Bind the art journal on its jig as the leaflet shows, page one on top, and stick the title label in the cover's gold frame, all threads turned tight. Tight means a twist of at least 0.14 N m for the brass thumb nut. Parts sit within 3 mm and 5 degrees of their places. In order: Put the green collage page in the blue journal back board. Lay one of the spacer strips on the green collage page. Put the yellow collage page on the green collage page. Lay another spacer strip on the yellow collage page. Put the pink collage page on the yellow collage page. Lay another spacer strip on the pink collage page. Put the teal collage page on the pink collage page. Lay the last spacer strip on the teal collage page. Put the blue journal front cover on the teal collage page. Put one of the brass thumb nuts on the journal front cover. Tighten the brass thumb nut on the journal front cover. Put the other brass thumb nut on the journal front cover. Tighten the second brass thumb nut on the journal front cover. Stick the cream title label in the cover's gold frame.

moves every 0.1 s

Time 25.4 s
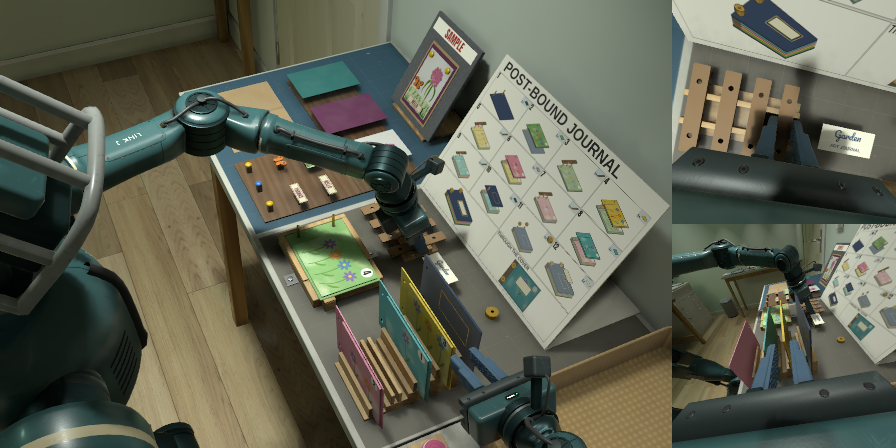C545 R546714399463531588592496540018e503719316 L538751484531594513540499409020e448688491

hold
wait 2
L500489500
L498477500
L489469501
L478470503
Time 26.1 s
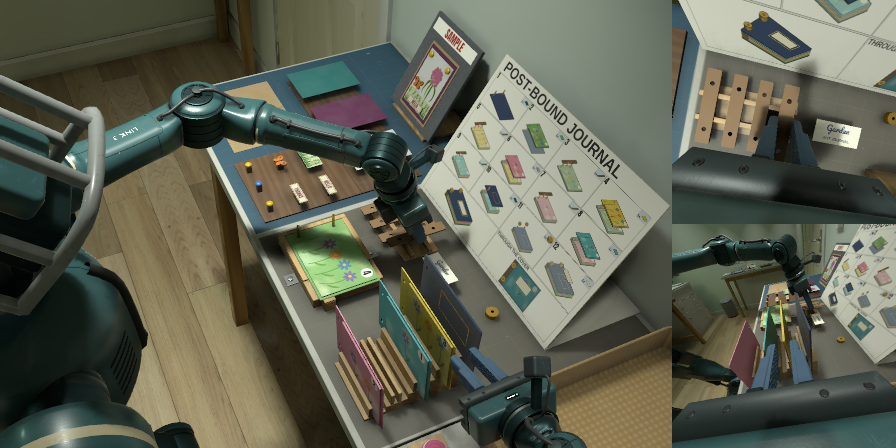C545 R546714399463531588592496540018e503719315 L537742484532594513540499409019e446684493

L466479505
L457490505
L452496506e461492528
L450497507
L450498506
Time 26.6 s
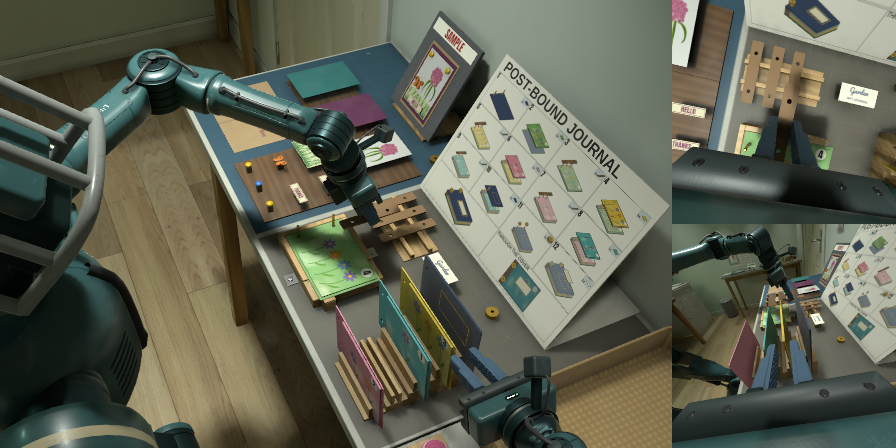C545 R546714399463531588592496540018e503719316 L514735487532594513540499409019e427679508

L452498506
L457498505
L464500504
L477506503
L490509502
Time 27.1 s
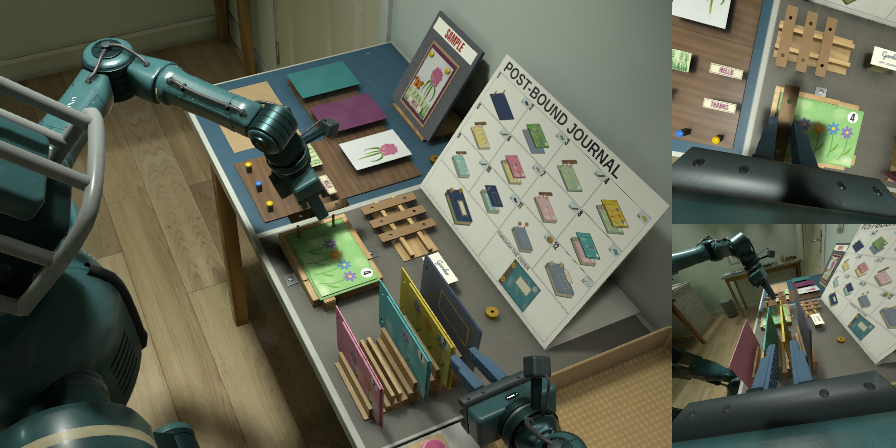C545 R546714399463531588592496540018e503719316 L494735489532594513540499408019e409680515

L497507501
L499503500
hold
hold
hold
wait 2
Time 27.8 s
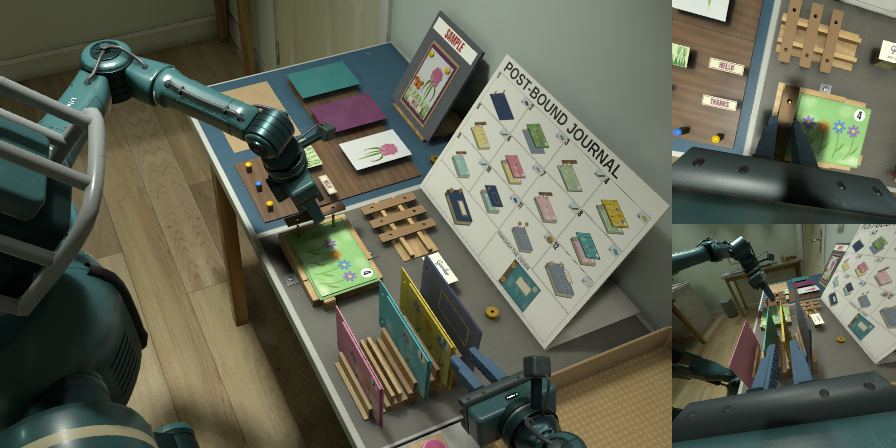C545 R546714399463531588592496540018e503719316 L493737489532594513540499409019e409680515

R497505508498500499500 L501503499499500500500
R493510516495500498500 L501507498
R491513522493500497500 L501508499
R491514523493500497500 L500507500
R490514523493501497500 L500505500
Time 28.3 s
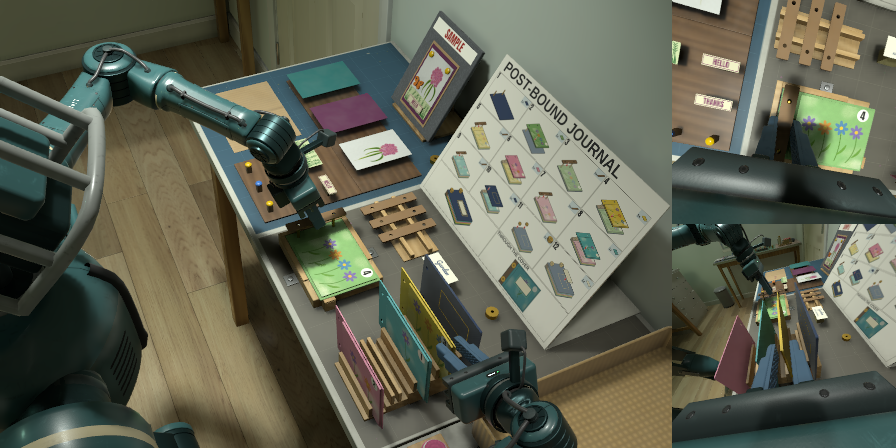C545 R542720409464541584591496540018e504720319 L493740489532594512540498409019e409681515

R491513521493501497500 L500505500
R493509516495500497500
R496506510497500498500
R498503505
hold
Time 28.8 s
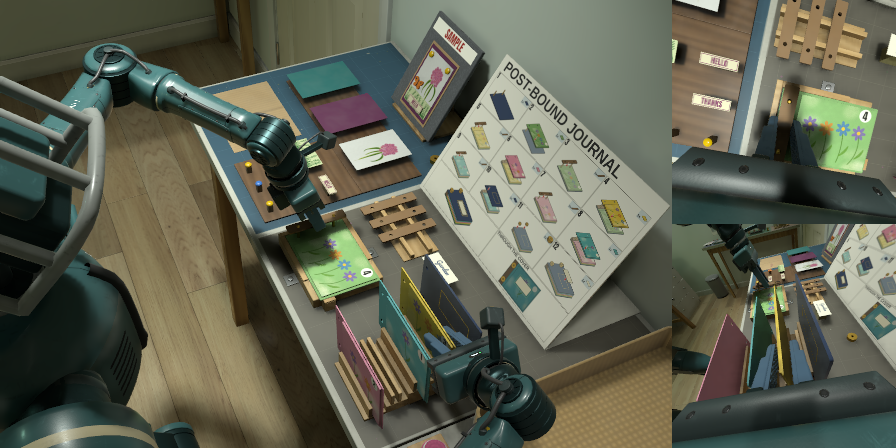C545 R540723415467548581592496540018e505720322 L493741489532594512540498409019e409682515

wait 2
L500501500
L500503500
L500506500
L500507499
L500508500
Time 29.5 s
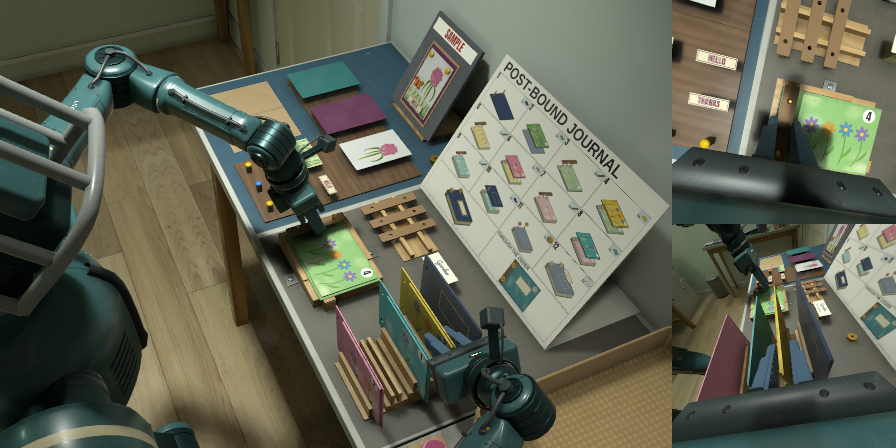C545 R540723415467548581592496540018e505720322 L493743489532594512540498409019e409683515

L500507500
L500505500
hold
hold
R500501500500500500482 L499501500500500501510
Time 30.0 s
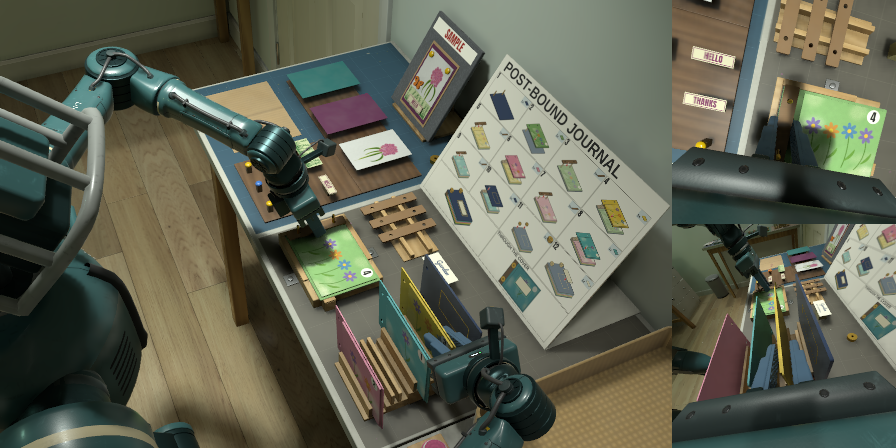C545 R539723415467548581592496540018e505720322 L493745489532594512540498409019e409683515

L499501500500500501506
R500500500
hold
hold
hold
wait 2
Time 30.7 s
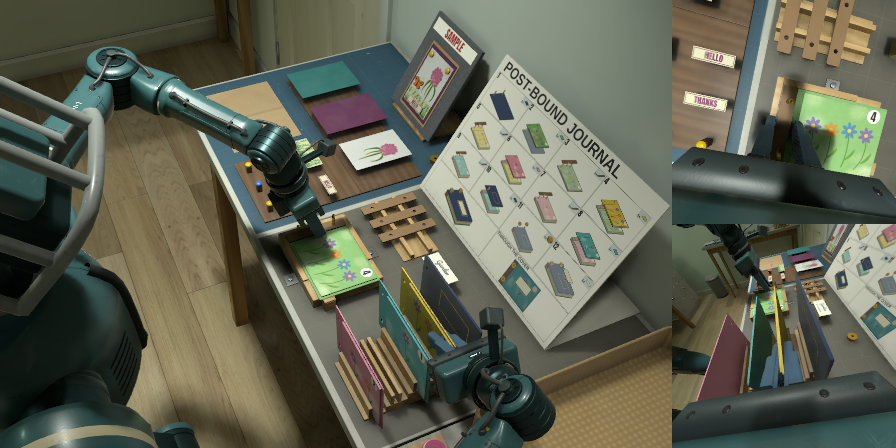C545 R539724415467548581592496540004e505720322 L493745489531594512540498409025e410683515

R500487501 L500490499e499492500
R499472502 L500478498499500499500
R496460508 L501467494495498495500
R493456516500500501500 L502465488490496491500
R491455523499500504500 L503470483485494487500
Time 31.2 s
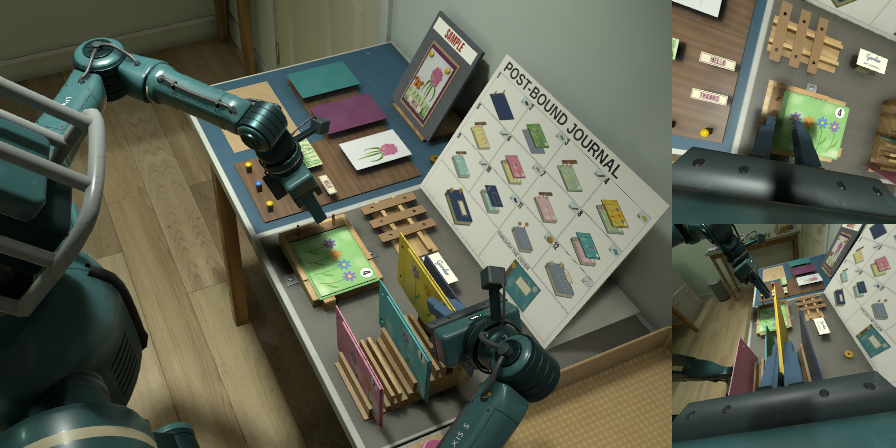C545 R537706420466548581592497540004e508714325 L494731485540592504543485411025e406680516

R491457525499501508500 L503477480482493485500
R493467525497504516500 L502480479481492484500
R495479523496506524500 L502480478482492484500
R497489521495507528500 L503480479482493484500
R499495519495507529500 L503479479481493483500
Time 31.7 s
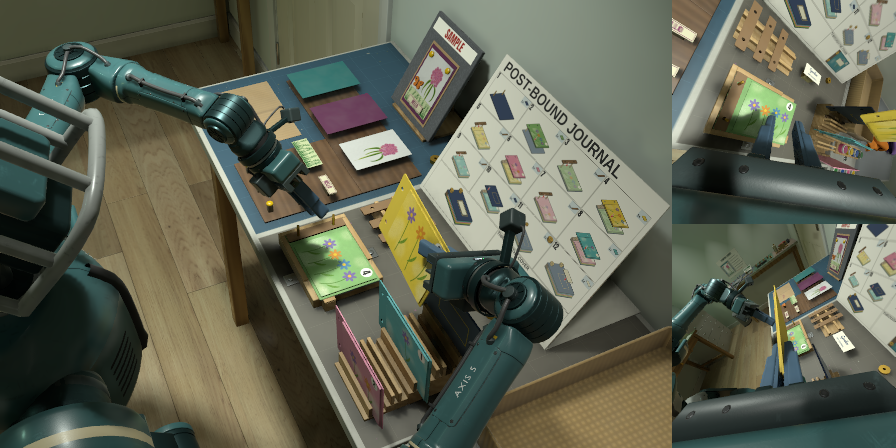C545 R534693432457538582589534531004e512706337 L495720474565574483544445429025e394683517

R499496519495507529500 L502478479481493483500e479503501
R499497518495507529500 L502478480481492483500
R500497518495506529500 L502478481481492484500
R501498518495506529500 L503478481481493484500
R500496518495507529500 L505475480482493483500
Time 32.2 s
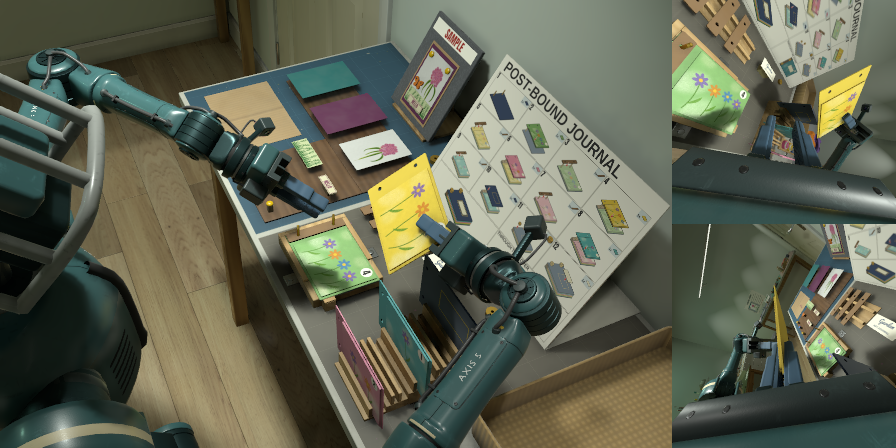C545 R534691442451521585560578516004e510707346 L496708463587542474530413460025e385685517

R500496518494507529500 L507474478482492484500
R501497518494507529500 L512472476481492484500
R501498518495506529500 L516471476481493484500
R501498517496506527500 L517472479483494485500
R501497515496505524500 L516475482486494488500
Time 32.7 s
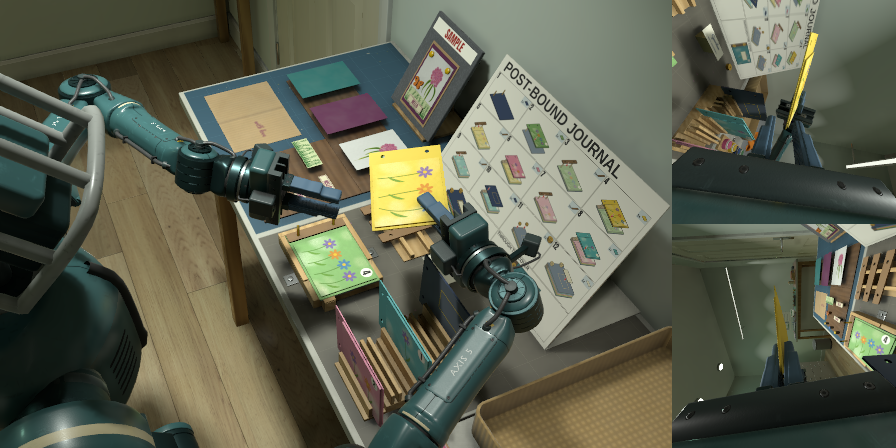C545 R534690451455504589514599503004e508710351 L503693451597508477507400493025e395697516

R501498511497504517500e497507506 L512482487491495491500
R501499506498503510500e498506504 L508489492495497495500
R500499503499501505500 L504495497497499498500
L501498500499500499500
hold
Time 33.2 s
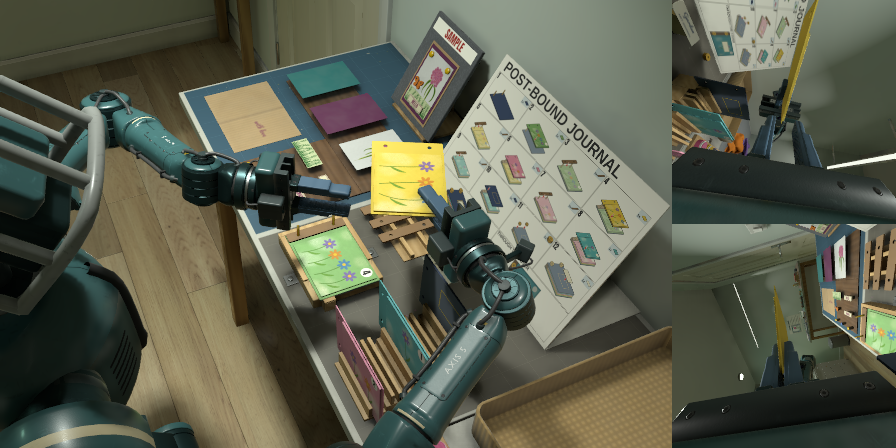C545 R535689454458500591500600500004e507712352 L506689449598500480500400501025e403704514

L500500500
hold
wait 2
L509500498501500501500
L519501495502499501500e520498497
L523501494
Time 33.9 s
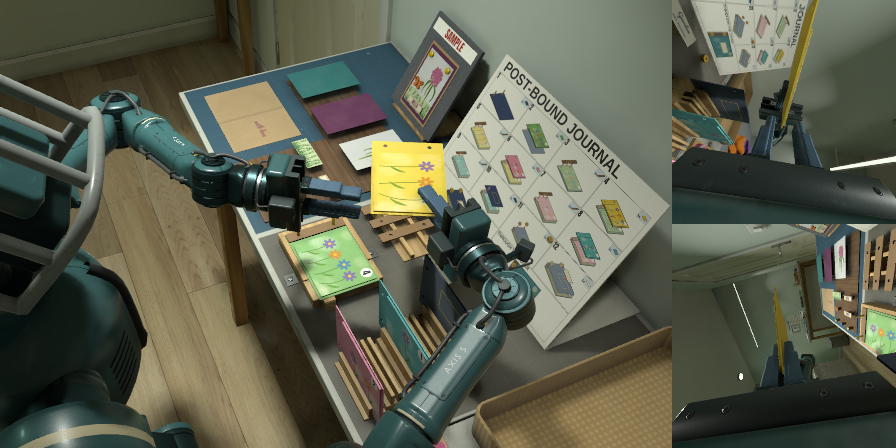C545 R535689454458500591500600500004e507712352 L511689447598501481501400499025e408703513

L522500495
L517500496
L511500497
L505500499
hold
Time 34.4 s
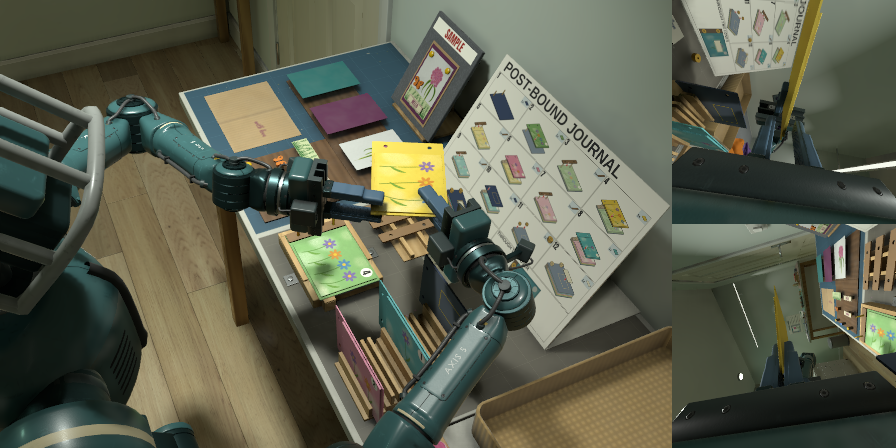C545 R535689454458500591500600500004e507712352 L518689446598501481501400499025e415704511

hold
L500500500500500500475
hold
hold
hold
hold
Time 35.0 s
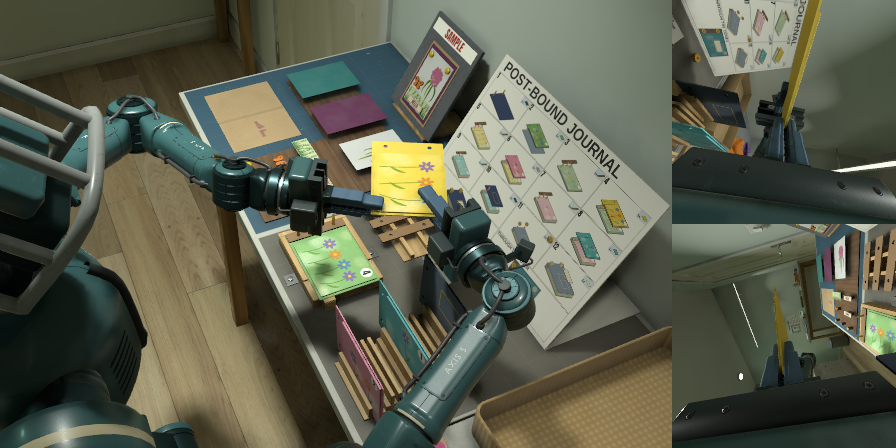C545 R535689454458500591500600500004e507712352 L518689446598501481501400499004e415704511

hold
hold
hold
R500500500500500500514
hold
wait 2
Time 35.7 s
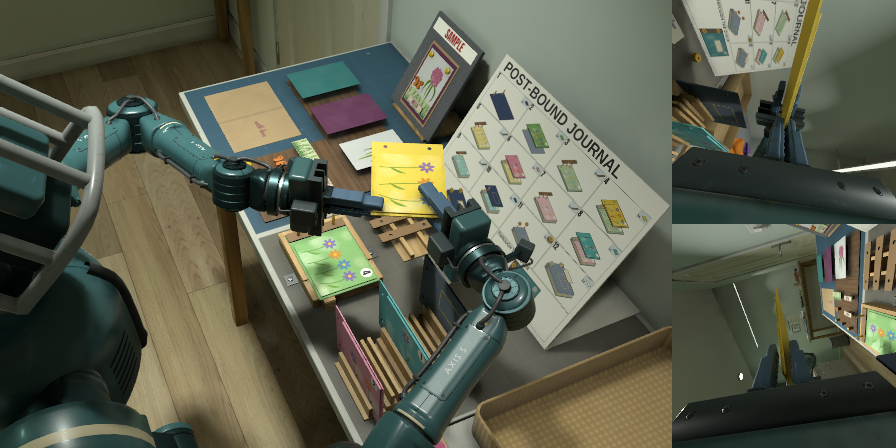C545 R535689454458500591500600500018e507712352 L518689446598501481501400499003e415704510

R500500500
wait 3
R506500488 L497500504
R511500474 L494501508
R515502459501500497500 L490503511500499500500
R515504451502499492500 L488506512500498500500
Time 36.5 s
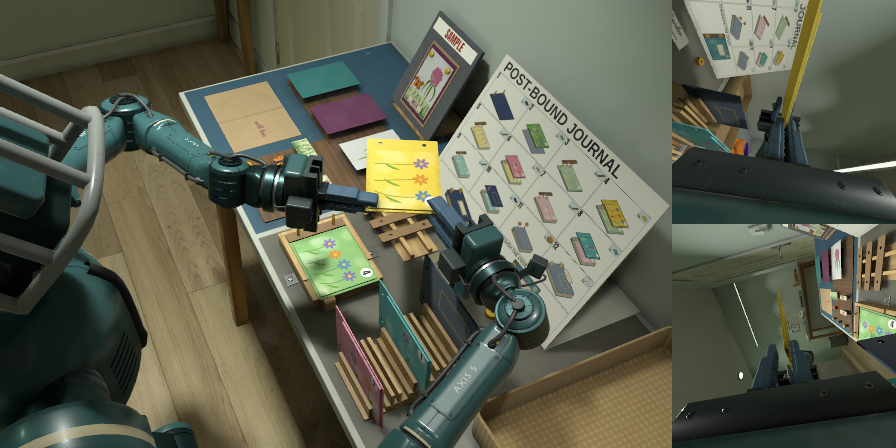C545 R538689447458500591501600500018e508713346 L516690448598501481501400499003e411704512

R506508453504498484500 L487512510499495500500
R495511458507497477500 L488520508498493499500
R489513464508496473500 L488525505498491499500
R488513466507496472500 L488527504498490499500
R488514467507496473500 L489528503497490499500
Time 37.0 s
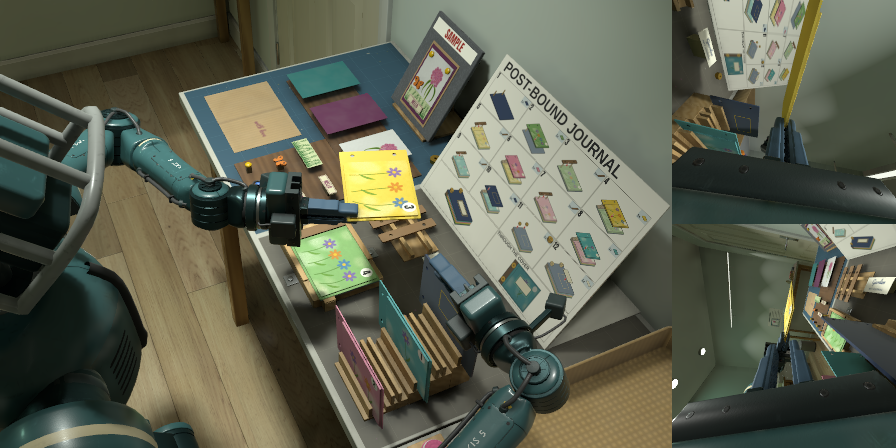C545 R537695422455509589541590512018e507718329 L509700453600500495500400502003e405713510

R488514467508495473500 L489530502497490499500
R488514467508495473500 L488530503498490499500
R488514467508496472500 L488529503498490499500e494522489
R489513467507496473500 L488528502498490499500e494520489
R489514467507496473500 L488528502497490499500e494521487
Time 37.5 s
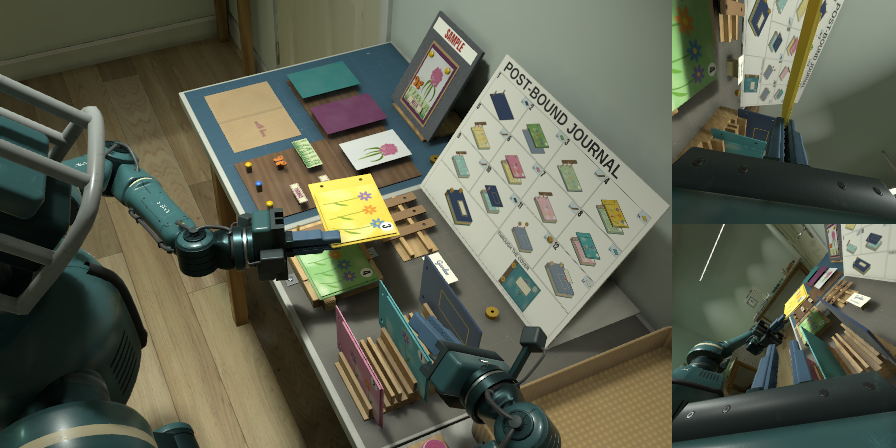C545 R531703404455520587578556527018e501723314 L502716454599498514497400506003e401726504

R489513468508496473500 L489526502498491499500
R488515467508496473500 L491525503498492499500
R488517468507496473500 L493522502499494499500
R488520473507496474500 L495520501499496500500
R489527486506497480500 L498516501
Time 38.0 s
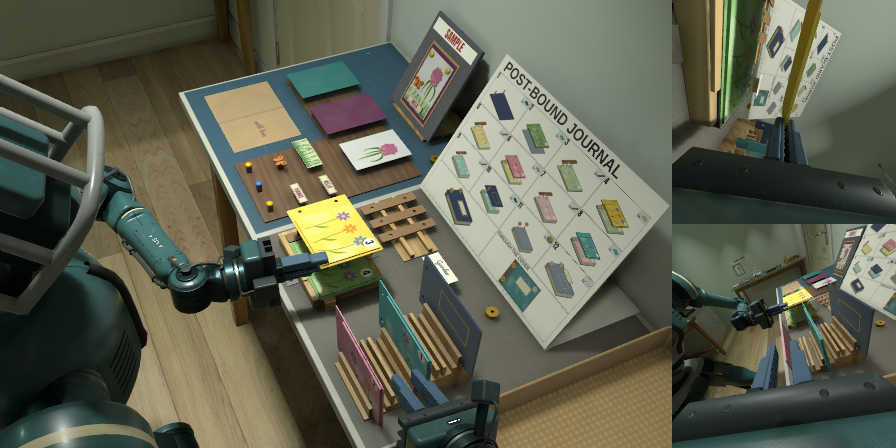C545 R525711387461529587592509538018e490727299 L498729455596498526495401509003e398734499

R489532498504498487500 L499513500
R492527505502498494500 L500509500500500500500
R496516506500499498500 L500506500
R499508504
hold
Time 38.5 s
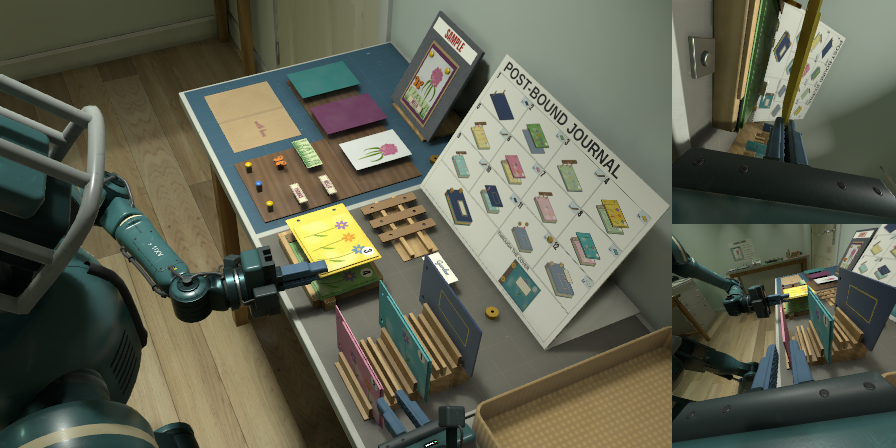C545 R521723388463531588591496540018e485731297 L498733456596498527495401510003e396735498

hold
hold
L500503499
L499507498
L499508499500499500500
L500507500
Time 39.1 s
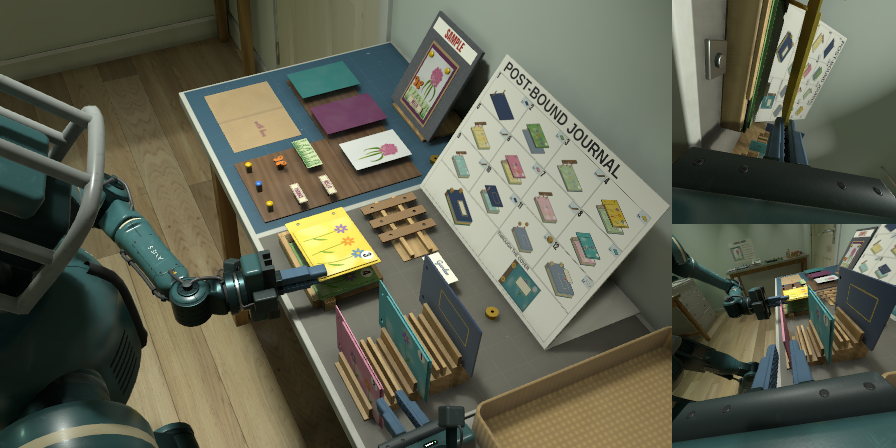C545 R521723388463531587591496540018e485731297 L498735455596498527495401510003e396736497

L500504500
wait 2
L500500500
hold
L500501500
L500503500
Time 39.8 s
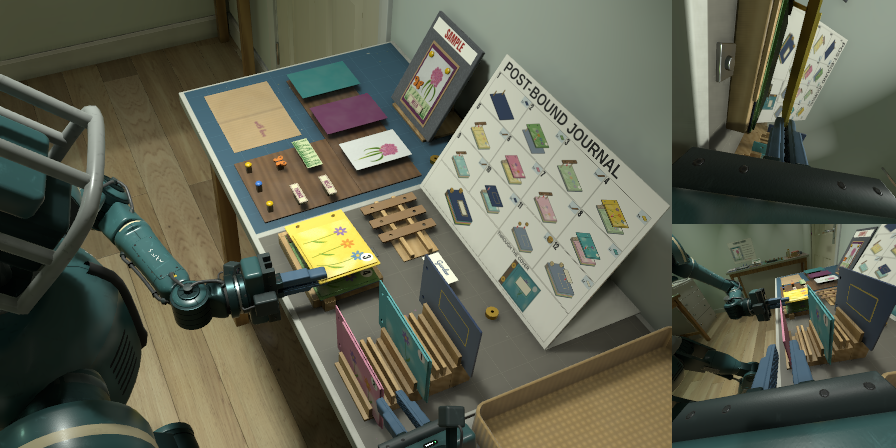C545 R521723388463531587591496540018e485731297 L498737455596498528495401510003e396737496

L500506500501501500500
L500507500
L500508500
L500508500
L500505500
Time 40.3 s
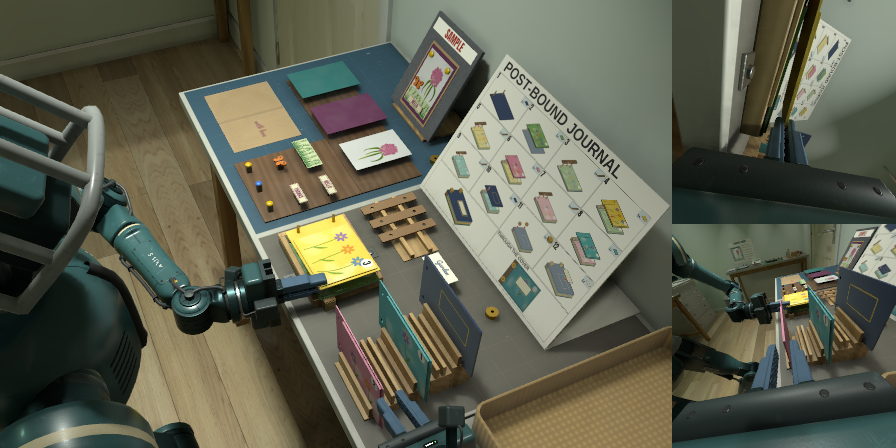C545 R521723388463531587591496540018e485731297 L498740455596498527495401509003e395737496

hold
hold
L500500500500500500510
hold
hold
hold
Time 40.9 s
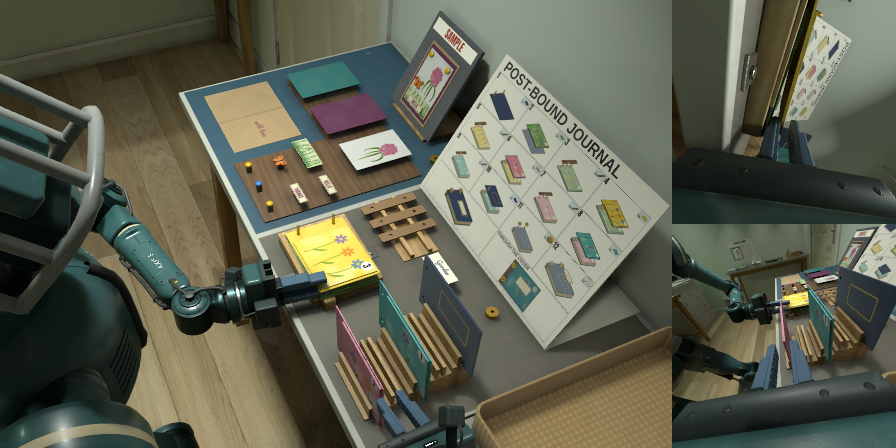C545 R521723388463531587591496540018e485731297 L498741455596498527495401509013e395737496

hold
hold
L502500490e509504495
L504498480
L504491478
L503482482
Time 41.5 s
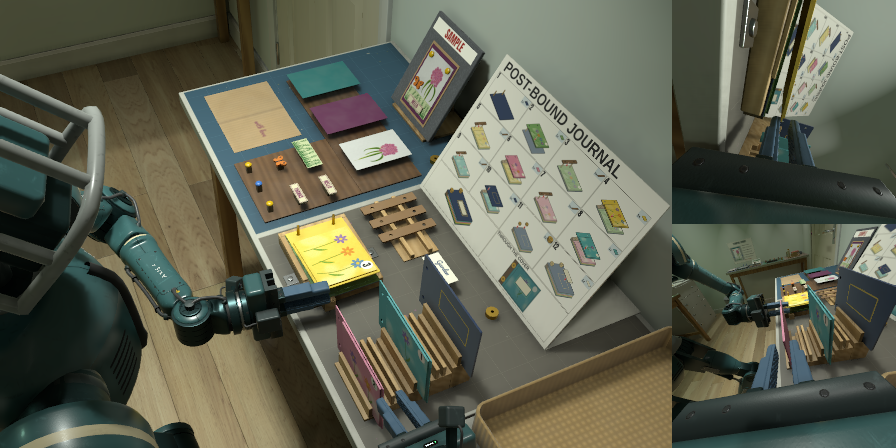C545 R521723388463531587591496540018e485731297 L499738448596498527495401509013e399740492

L504473492504504505500
L507470501509509510500
L510476508513514515500
L512485512515516518500e507450537
L513490514516517519500
